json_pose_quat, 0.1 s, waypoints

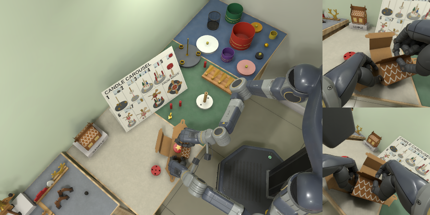R 518 2 75, 34 9 -93, 93 -14 33, 0, tips 17 34 107, 20 47 107, 6 45 63, -10 43 55, -22 42 51. L 518 55 15, -3 -65 -76, -100 5 0, 8, tips 15 -31 124, 15 -64 125, 6 -44 74, -10 -40 66, -21 -39 59. Base. Camera 469 409 1363, 13 -41 -90, -98 -18 -5
{"right": {"position": [0.518, 0.002, 0.075], "rotation": [0.080, 0.736, 0.652, 0.162], "gripper": 0.000, "thumb": [0.017, 0.034, 0.107], "index": [0.020, 0.047, 0.107], "middle": [0.006, 0.045, 0.063], "ring": [-0.010, 0.043, 0.055], "little": [-0.022, 0.042, 0.051]}, "left": {"position": [0.518, 0.055, 0.015], "rotation": [0.252, 0.645, -0.680, 0.240], "gripper": 0.008, "thumb": [0.015, -0.031, 0.124], "index": [0.015, -0.064, 0.125], "middle": [0.006, -0.044, 0.074], "ring": [-0.010, -0.040, 0.066], "little": [-0.021, -0.039, 0.059]}, "base": [0.000, 0.000, 0.000]}

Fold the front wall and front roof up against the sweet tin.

{"right": {"position": [0.532, -0.001, 0.066], "rotation": [0.088, 0.734, 0.651, 0.171], "thumb": [0.018, 0.044, 0.101], "index": [0.023, 0.036, 0.097], "ring": [-0.010, 0.042, 0.056], "little": [-0.022, 0.042, 0.050]}, "left": {"position": [0.518, 0.055, 0.009], "rotation": [0.244, 0.645, -0.685, 0.236], "gripper": 0.011, "thumb": [0.005, -0.028, 0.124], "index": [0.015, -0.063, 0.126]}, "base": [0.000, -0.001, -0.001]}
